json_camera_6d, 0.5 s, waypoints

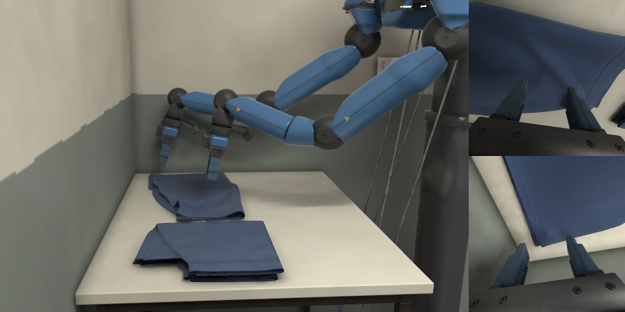R -256 8 1701, -26 94 20, 7 22 -97, 60. L -69 54 1436, -20 96 20, 7 22 -97, 60. Base. Camera 466, 1 -97 -22
{"right": {"position": [-0.256, 0.008, 1.701], "rotation": [0.962, 0.241, 0.126, 0.071, 0.224, -0.972], "gripper": 0.060}, "left": {"position": [-0.069, 0.054, 1.436], "rotation": [0.977, 0.180, 0.114, 0.073, 0.218, -0.973], "gripper": 0.060}, "base": [0.000, 0.000, 0.000]}

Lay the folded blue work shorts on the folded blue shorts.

{"right": {"position": [-0.255, 0.008, 1.702], "rotation": [0.962, 0.243, 0.127, 0.072, 0.225, -0.972], "gripper": 0.060}, "left": {"position": [-0.019, 0.041, 1.554], "rotation": [0.975, 0.187, 0.116, 0.073, 0.222, -0.972], "gripper": 0.060}, "base": [0.000, 0.000, 0.000]}
